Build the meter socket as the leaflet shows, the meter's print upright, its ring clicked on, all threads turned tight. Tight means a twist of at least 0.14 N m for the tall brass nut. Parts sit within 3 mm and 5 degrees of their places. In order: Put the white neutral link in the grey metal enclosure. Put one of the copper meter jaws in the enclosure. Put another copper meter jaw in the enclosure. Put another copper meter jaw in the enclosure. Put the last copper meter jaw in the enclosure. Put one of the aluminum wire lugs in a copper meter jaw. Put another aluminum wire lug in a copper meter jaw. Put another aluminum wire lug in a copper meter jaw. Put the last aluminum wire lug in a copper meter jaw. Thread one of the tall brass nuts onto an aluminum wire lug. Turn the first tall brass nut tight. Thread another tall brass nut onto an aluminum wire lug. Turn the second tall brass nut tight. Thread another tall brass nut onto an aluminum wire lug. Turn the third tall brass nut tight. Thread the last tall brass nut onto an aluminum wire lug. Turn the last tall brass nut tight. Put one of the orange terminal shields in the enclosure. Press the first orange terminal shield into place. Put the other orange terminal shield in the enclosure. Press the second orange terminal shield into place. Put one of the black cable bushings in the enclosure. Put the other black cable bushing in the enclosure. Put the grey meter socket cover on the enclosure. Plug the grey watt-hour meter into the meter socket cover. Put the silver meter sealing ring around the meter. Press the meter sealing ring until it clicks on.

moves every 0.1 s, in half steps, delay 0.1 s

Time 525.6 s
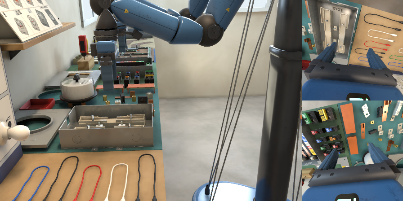C520 R467569603500600500503500400094e543535602 L470569464500600500503500400094e544533482

hold
L500498500499500503500
L503494501499500507500
L510498504497500514500
L520508507495500519500
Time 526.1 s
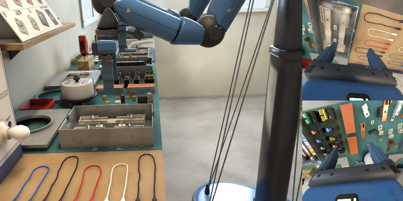C520 R467569603500600500503500400094e543535602 L470568464496600499503499400094e545534482

L529518512495500519500
L536526514497500519500
L532526511496500517500
L521520509497500514500
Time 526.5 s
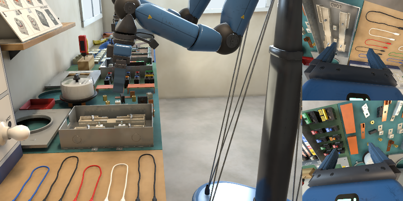C520 R467569603500600500503500400094e543535602 L477573466482598496503496400094e559541486

L510512504499500509500
hold
hold
hold
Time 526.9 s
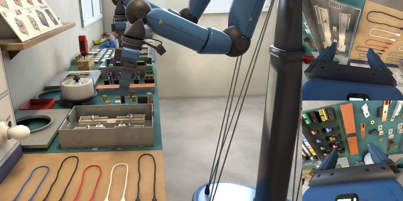C520 R467569603500600500503500400094e543535602 L479575467476597495503495400094e567543488

hold
B502503500
B506511500
B511521499
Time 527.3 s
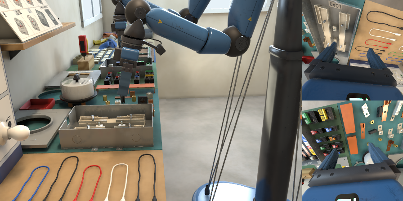C520 R467569603500600500503500400094e543535601 L479575467476597495503495400094e566543487

L497504493500500500500 B517531499
B522540499
B526548498
B528553498
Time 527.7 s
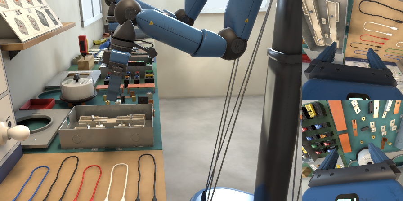C520 R459569588500600500502500400094e536535589 L471574452476597494503495400094e560543474

L499502498 B530555498
B530555498
L501498504 B529553498
B527550498
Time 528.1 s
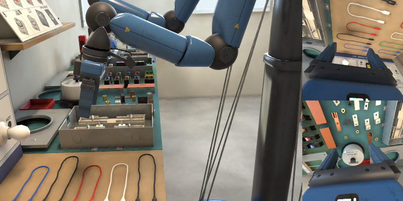C520 R446569563500600500502500400094e524535564 L457575427476597495502495400094e547543450

B524545498
B521538499
B517530499
B511521499
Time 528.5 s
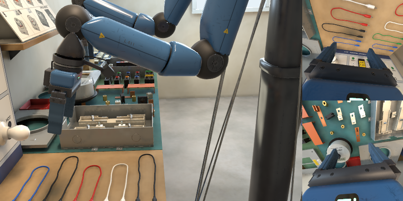C520 R436569544500600500501500400094e513535544 L446575408476597495502495400094e536543430

B505510499
R506498509
hold
hold
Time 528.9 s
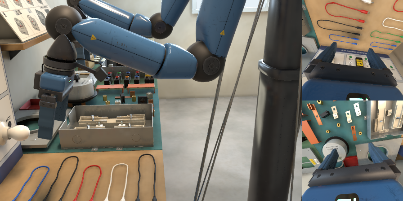C520 R434569541500600500501500400094e510535538 L444575405476597495502495400094e532543424

hold
hold
B500500500
R503498497501502502500
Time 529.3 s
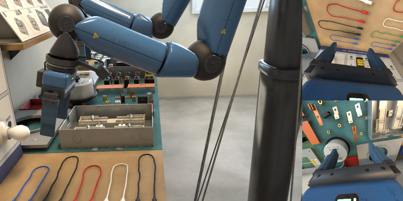C520 R435569542500600500501500400094e511535539 L444575406476597495502495400094e533543424

R512496502500502504460
R527504504500504504460
R542514502500506504460
R559526498499506503460
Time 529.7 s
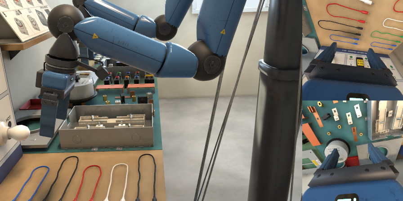C520 R439569542497600500498500400083e514537539 L444575406476597495502495400094e532543424

R572534497500506500460
R583538497502506499471
R587540497499506498500
R590544498499508496500
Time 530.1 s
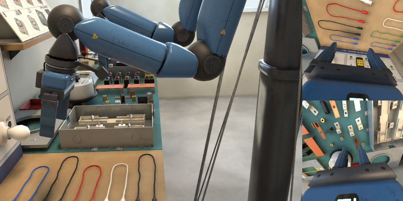C520 R455577541497600500494500400032e531543538 L444575405476597495502495400094e533543424

R588548499500508496500
R584552499501506497500
R581558497499508498500
R572566497499508498500
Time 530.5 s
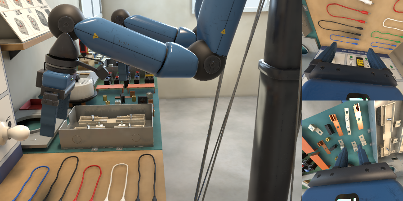C520 R475588541499600500488500401032e551546537 L444575406476597495502495400094e532543424

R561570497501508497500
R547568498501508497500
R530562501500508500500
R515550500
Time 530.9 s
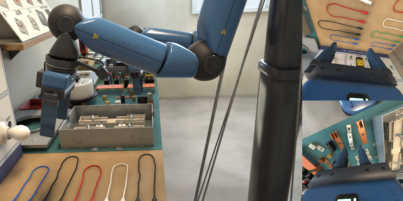C520 R486602540500600501482501402032e566546537 L444575406476597495502495400094e532543424

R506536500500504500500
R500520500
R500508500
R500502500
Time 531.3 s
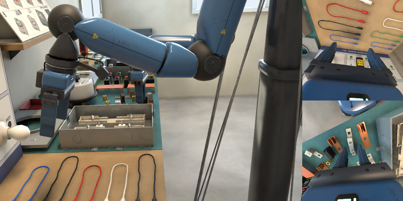C520 R488610540500600500479501402032e568546537 L444575406476597495502495400094e533543424

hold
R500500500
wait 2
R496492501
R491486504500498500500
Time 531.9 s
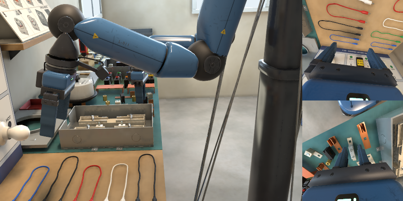C520 R488611540500600500479500402032e568546537 L444575406476597495502495400094e533543424

R480488510
R473494513500498500500
R475504512
R482510509500498500500
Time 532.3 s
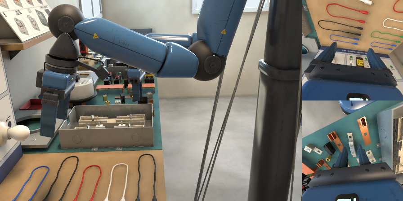C520 R484609542500600500480500402032e564546537 L444575406476597495502495400094e533543424

R491508504
R498506501
hold
R502502499
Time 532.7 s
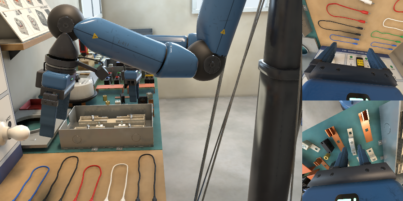C520 R482611543500600500481500402032e561546537 L444575406476597495502495400094e533543424

hold
hold
hold
R500510500497500499500
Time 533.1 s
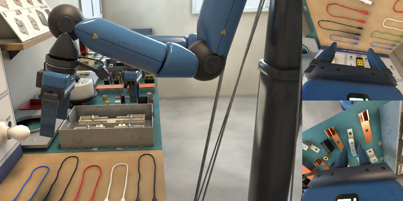C520 R482611543500600500481500402032e561546537 L444575406476597495502495400094e533543424

R500522500
R500530500
R502532499
R500528500
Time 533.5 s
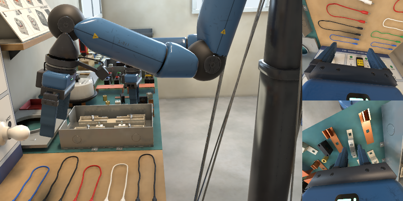C520 R482615543501600499481499402032e560546537 L444575406476597495502495400094e533543424

R500522500
hold
R500502500
hold
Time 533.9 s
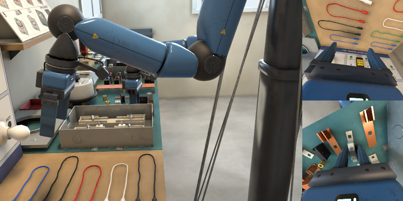C520 R482620543501600499481499402032e560546537 L444575406476597495502495400094e533543424

R500500500500500500468
hold
hold
hold
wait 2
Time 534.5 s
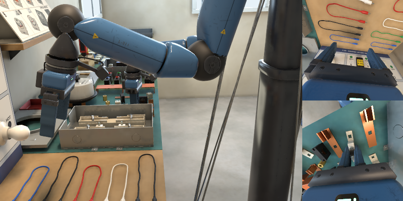C520 R482620543500600499481499402015e560546537 L444575406476597495502495400094e533543424

hold
hold
R500482500
R500462496
R496444484500498500500
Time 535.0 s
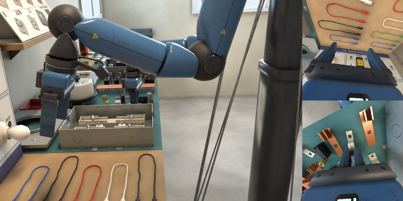C520 R482619543500600499481499402015e560546537 L444575406476597495502495400094e533543424

R491434471500494500500
R482434451500492500500
R474442431500492500500
R470458415500492500500
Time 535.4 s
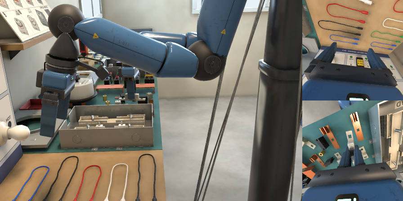C520 R479604534500600500486500401015e559546537 L444575406476597495502495400094e533543424

R467472408500492500500
R466484406498492501500
R466494404497490499500
R466502404497490499500
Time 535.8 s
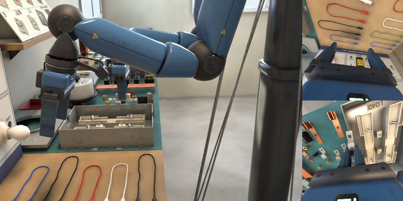C520 R472598514500600500492500400015e550546536 L444575406476597495502495400094e533543424

R464506407498492501500
R469514418500492500500
R475520432500492500500
R485524457
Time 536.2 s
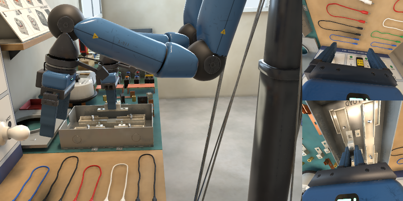C520 R464601495501600500499501400015e537544529 L444575406476597495502495400094e533543424

R493524477498498501500
R497516493
R499508498
R500504500
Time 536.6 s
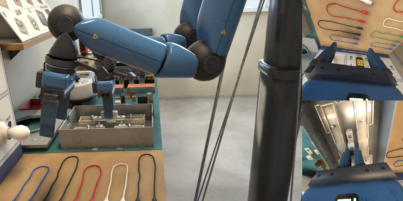C520 R463605490500600500501500400015e534543526 L444575406476597495502495400094e533543424

hold
hold
R501502502
R501506504
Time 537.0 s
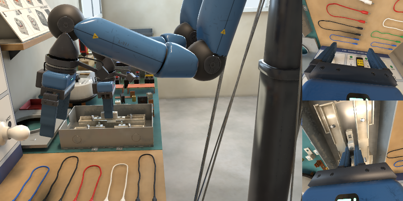C520 R463606490500600500501500400015e534543526 L444575406476597495502495400094e533543424

R503512503
R503514501
R500518500
R500520500
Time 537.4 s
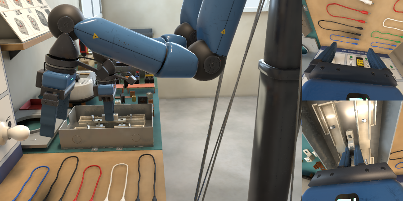C520 R463609490500600500500500400015e534543526 L444575406476597495502495400094e533543424

R500518500
R500514500
hold
hold
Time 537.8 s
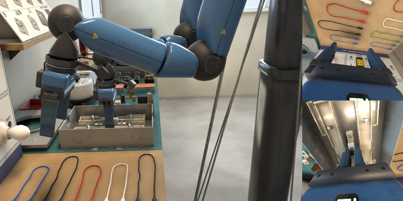C520 R463612490500600500500500400015e533543526 L444575406476597495502495400094e533543424

hold
R500506500500500500510
hold
hold
R500502500
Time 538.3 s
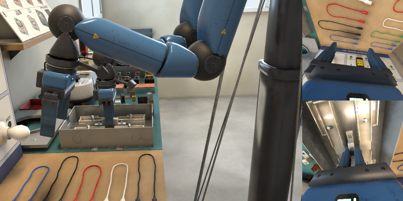C520 R463612490500600500500500400016e533543526 L444575406476597495502495400094e533543424

hold
hold
hold
hold
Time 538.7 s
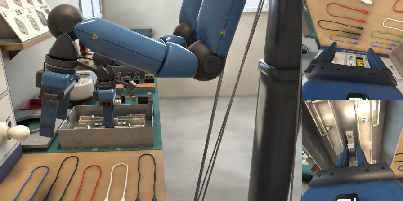C520 R463612490500600500500500400025e533543526 L444575406476597495502495400094e532543424

R501482502
R501464504
R508452510
R520450522500500500506
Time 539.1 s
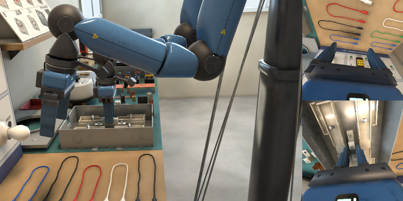C520 R463608491500600500501500400025e534543526 L444575406476597495502495400094e533543424

R535454544
R551460561
R562470572
R567480576
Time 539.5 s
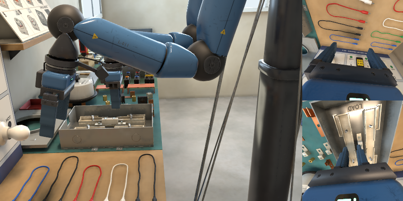C520 R470598499500600499500499400031e543546532 L444575406476597495502495400094e532543424

R572492577
R571504575502498499500
R571518568
R569532563
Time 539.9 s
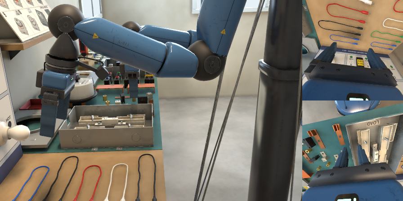C520 R483596514500600499501499400031e561546539 L444575406476597495502495400094e532543424

R554546549
R539552534
R523546519
R509536507
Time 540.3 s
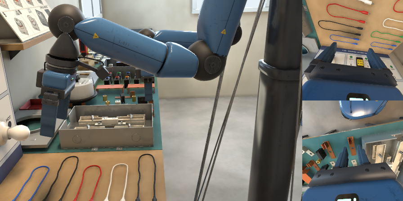C520 R498605527500600500501500400031e576544541 L444575406476597495502495400094e533543424

R503522501
R500510500
hold
R500500500
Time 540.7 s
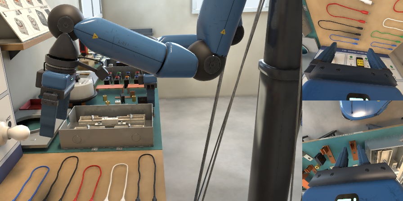C520 R499610528500600500501500400031e577544541 L444575406476597495502495400094e533543424

hold
hold
R500512500
R500524500
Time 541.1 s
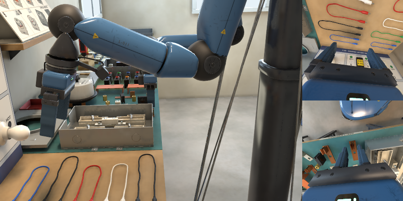C520 R499611528500600500501500400031e577544541 L444575406476597495502495400094e533543424

R500526500
R500526500
R500522500
R500518500
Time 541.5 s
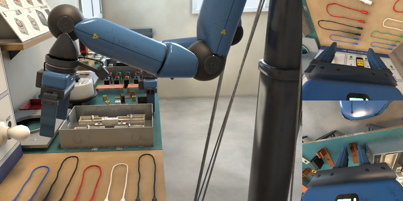C520 R499616528500600500501500400031e576544541 L444575406476597495502495400094e533543424

hold
hold
R500500500500500500469
hold
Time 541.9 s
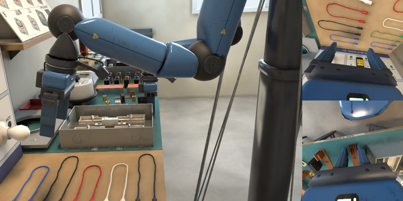C520 R499619528500600500501500400031e576544540 L444575406476597495502495400094e533543424

hold
hold
hold
hold
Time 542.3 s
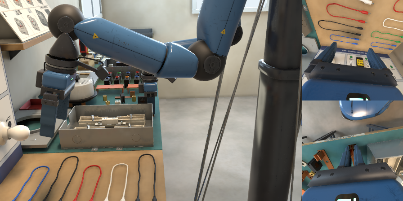C520 R499619528500600500501500400014e576544540 L444575406476597495502495400094e533543424

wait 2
R500482500
R497462499
R491444495
R485430489
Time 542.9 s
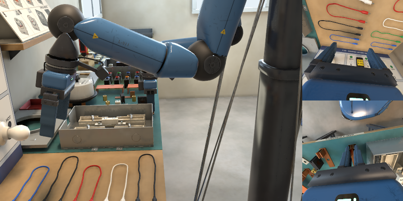C520 R499615528500600500501500400014e576544541 L444575406476597495502495400094e533543424

R470428480
R453436469
R436452459
R422468452
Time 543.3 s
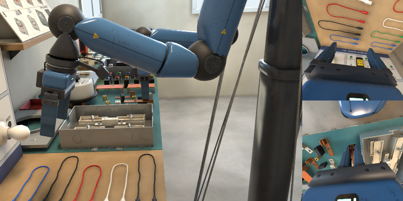C520 R492600524500600500501500400014e570545540 L444575406476597495502495400094e533543424

R416484448
R416496448498502501500
R418502447
R421506448
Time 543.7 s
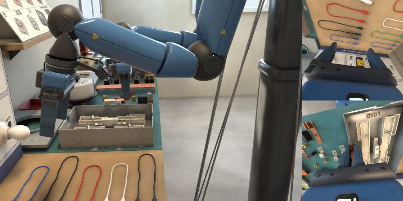C520 R474596512501600500501500400014e550546535 L444575406476597495502495400094e533543424

R430512455
R442518463
R462522475
R480522487
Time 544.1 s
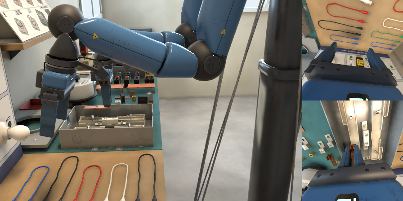C520 R458599502501600500501500400014e533543529 L444575406476597495502495400094e533543424

R494516496
R500508500
hold
R500500500
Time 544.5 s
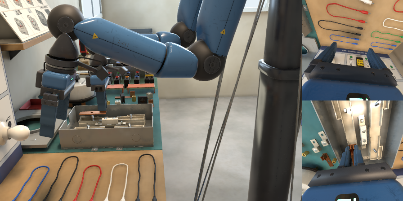C520 R455603500500600499500499400014e530543528 L444575406476597495502495400094e533543424

R500500500
hold
hold
R503502501
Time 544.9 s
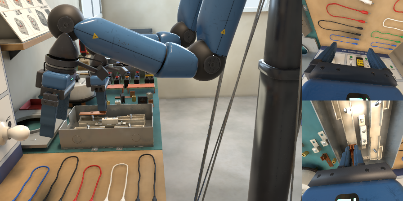C520 R455603500500600499501499400014e530543528 L444575406476597495502495400094e533543424

R503506501
R503510501
R500512500
R500514500
